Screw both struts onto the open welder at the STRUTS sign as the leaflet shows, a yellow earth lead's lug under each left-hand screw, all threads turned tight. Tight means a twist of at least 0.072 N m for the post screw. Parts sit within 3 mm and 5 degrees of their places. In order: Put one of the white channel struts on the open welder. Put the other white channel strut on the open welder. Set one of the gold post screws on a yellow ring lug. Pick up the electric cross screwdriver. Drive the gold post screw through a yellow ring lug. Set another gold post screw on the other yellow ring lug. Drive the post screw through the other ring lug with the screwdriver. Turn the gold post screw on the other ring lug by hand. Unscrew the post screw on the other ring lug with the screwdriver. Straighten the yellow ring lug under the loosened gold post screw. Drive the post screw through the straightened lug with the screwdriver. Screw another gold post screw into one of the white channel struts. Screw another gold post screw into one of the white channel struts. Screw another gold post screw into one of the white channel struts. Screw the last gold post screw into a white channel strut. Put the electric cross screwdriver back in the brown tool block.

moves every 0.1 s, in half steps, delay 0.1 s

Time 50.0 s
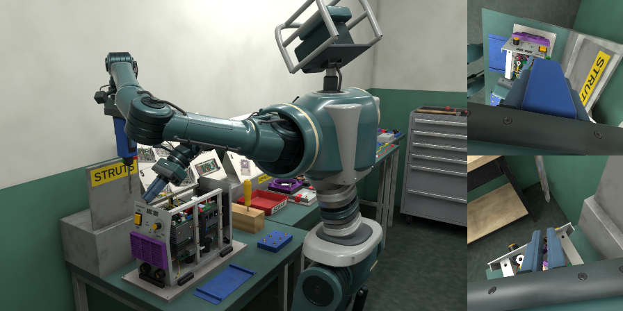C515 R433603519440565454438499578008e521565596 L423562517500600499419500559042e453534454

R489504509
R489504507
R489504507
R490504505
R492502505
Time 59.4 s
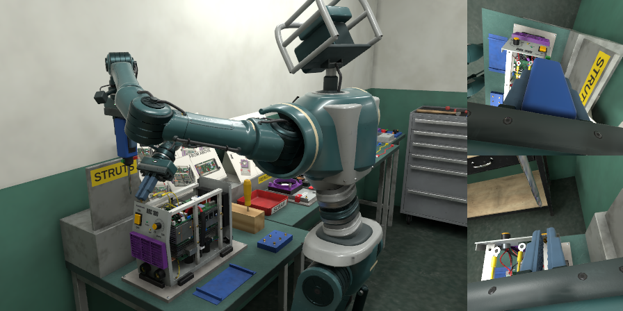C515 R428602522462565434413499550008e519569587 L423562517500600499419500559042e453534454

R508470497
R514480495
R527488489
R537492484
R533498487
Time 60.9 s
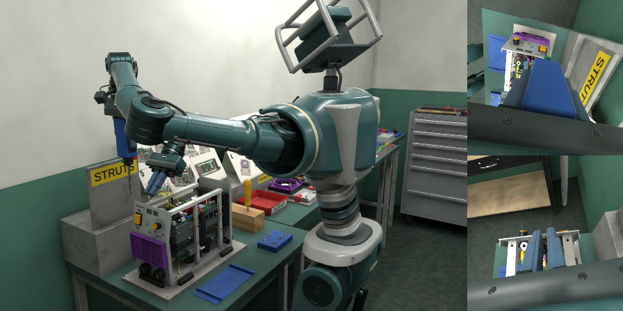C515 R436599519462565434413499550008e521568595 L423562517500600499419500559042e453534454

R490506505
R490506505
R488506505
R490506503
R490506503
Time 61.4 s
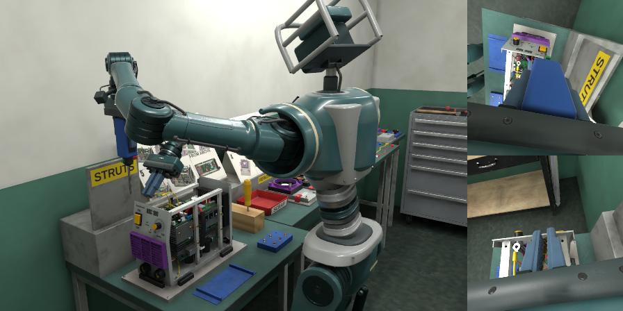C515 R433600520462565434413499550008e520569593 L423562517500600499419500559042e453534454

R492506503
R492504503
hold
hold
hold
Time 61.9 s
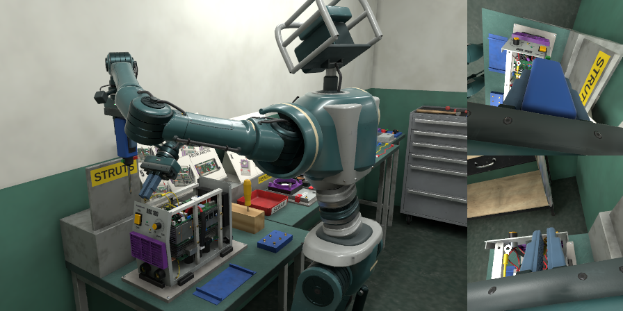C515 R431601520462565434413499550008e520569591 L423562517500600499419500559042e453534454

R496502502
R492502505
R492502503
R492504503
R492504503
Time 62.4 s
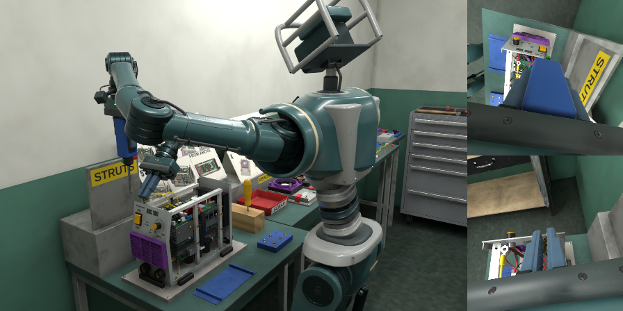C515 R430601521462565434413499550008e519569589 L423562517500600499419500559042e453534454

R492504503
R494504503
R496504502
R498506500
R498506500
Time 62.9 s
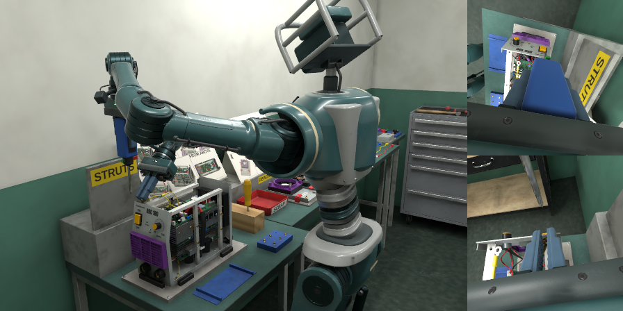C515 R428602522462565434413499550008e519569587 L423562517500600499419500559042e453534454

R500508500
R500506500
R500506500
hold
R500504500
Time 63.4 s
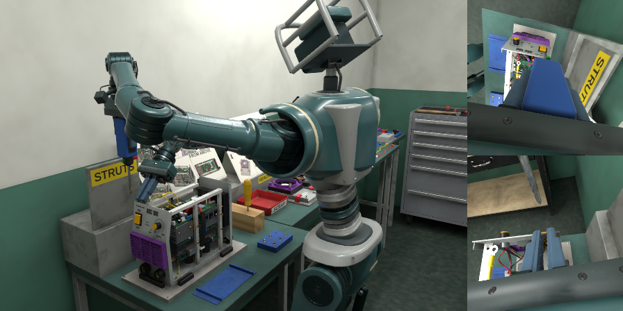C515 R428604522462565434413499550008e519570587 L423562517500600499419500559042e453534454

hold
hold
hold
hold
hold
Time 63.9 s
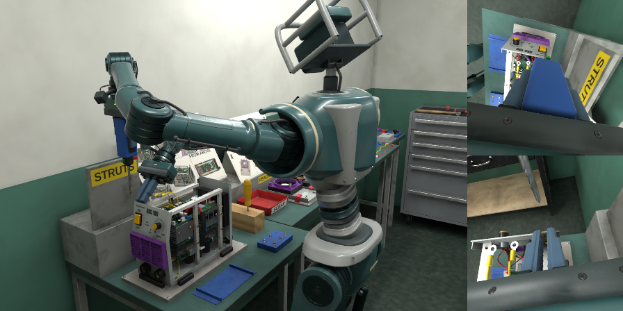C515 R428605522462565434413499550008e519570587 L423562517500600499419500559042e453534454

R500500500
hold
hold
R500496500
R500490500
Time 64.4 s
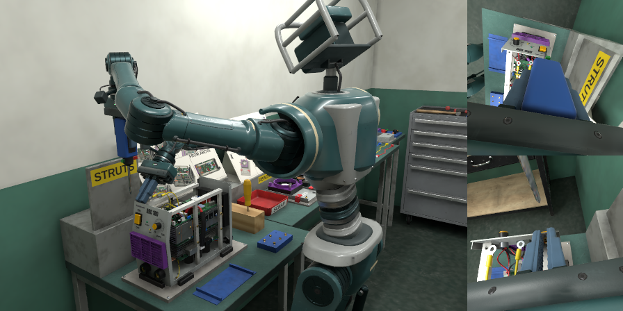C515 R428605522462565434413499550007e519570587 L423562517500600499419500559042e453534454

R500484500
R500482500
R500474500
R502466500
R506470499
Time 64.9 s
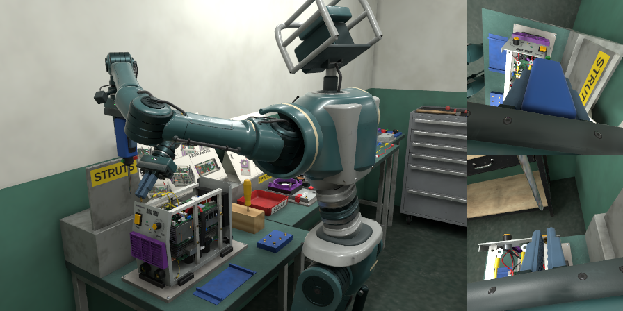C515 R428600522462565434413499550007e519568587 L423562517500600499419500559042e453534454

R512480497
R525488489
R534492483
R531498485
R521504492
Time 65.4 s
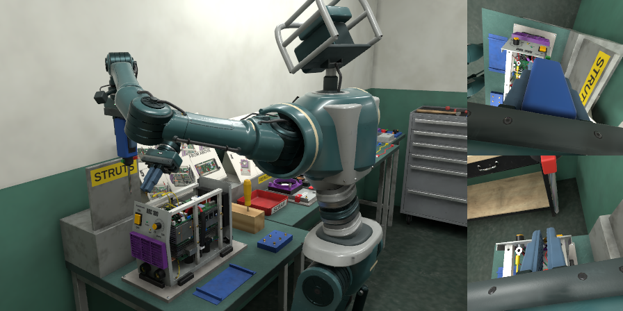C515 R434596519462565435413499550007e520566593 L423562517500600499419500559042e453534454

R510508497
R502510500
R500510500
R502508498
R500508500
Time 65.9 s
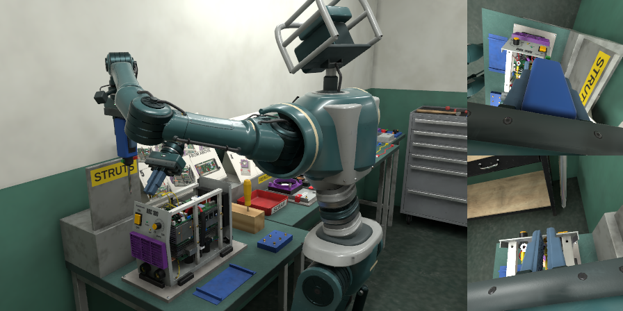C515 R435598519462565434413499550007e521567595 L423562517500600499419500559042e453534454

R500508500
R498506502
R494502503
R490502505
R488504505
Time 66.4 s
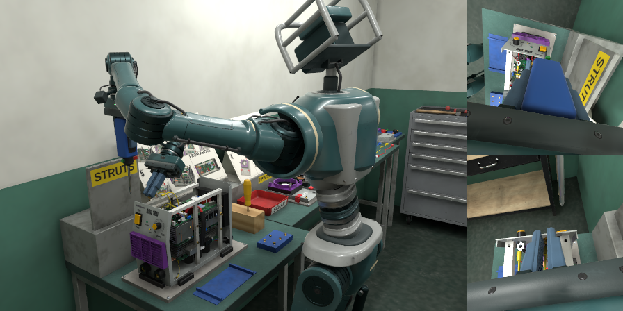C515 R435599519462565434413499550007e521568594 L423562517500600499419500559042e453534454

R488506505
R488508505
R488508505
R486508505
R488506505
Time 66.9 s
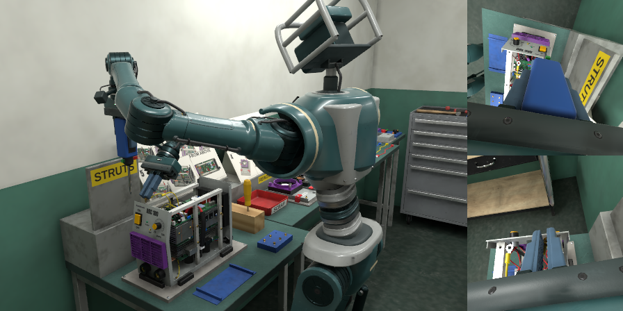C515 R431601520462565434413499550007e520569591 L423562517500600499419500559042e453534454

R492504503
R494504503
hold
hold
hold
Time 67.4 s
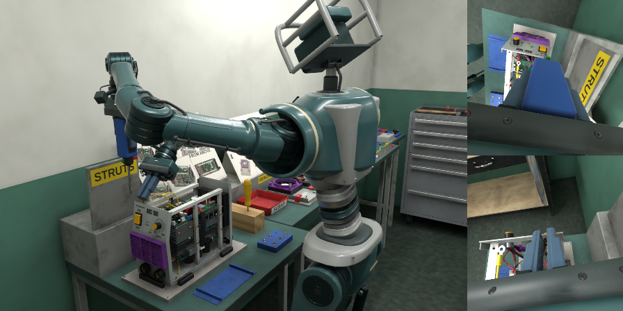C515 R430602521462565434413499550007e519569589 L423562517500600499419500559042e453534454

R498500500
R496502502
R496502500
R496502500
hold
